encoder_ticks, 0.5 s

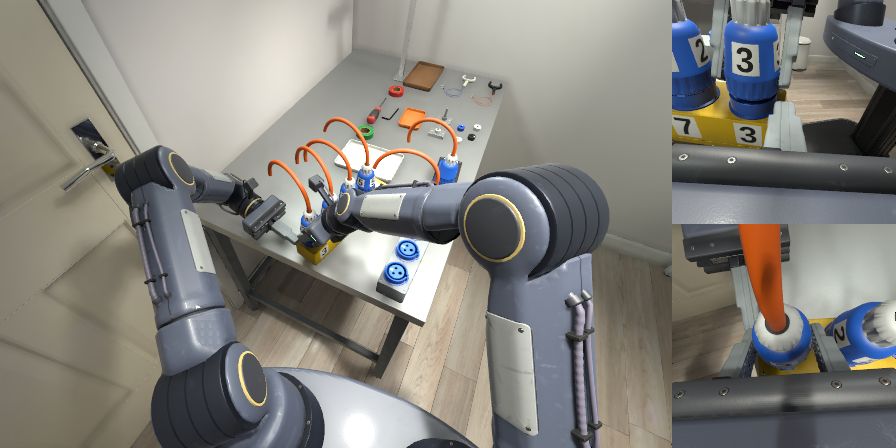R joints -43 58 -4 89 27 14 124, 458 237 92, 23 58 -78, 94 -35 2, 54. L joints 37 60 2 69 30 102 34, 435 277 64, -27 -94 -20, -96 28 -1, 0. Torso joints 440. Camera 43 27 697, 58 21 -79, 33 -94 0
1554,2706,2005,3060,2354,2204,3463,54,2466,2728,2070,2836,2389,3210,2439,0,440

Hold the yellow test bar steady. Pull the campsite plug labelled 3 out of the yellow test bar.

1593,2700,2034,3041,2365,2245,3451,44,2463,2730,2063,2840,2379,3186,2437,0,440
